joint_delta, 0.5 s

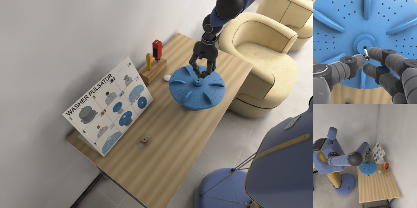R joints 136 36 -122 131 -65 25 -2, 572 -162 232, 0 0 -100, -100 -2 0, 0, tips 0 -11 176, 15 14 178, -15 8 177. Torso joints 604. Base. Camera 334 503 940, 34 -45 -82, -80 -60 0

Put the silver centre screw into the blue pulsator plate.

R489490495475494531481500t500502499i500496499m500500500 B500500500
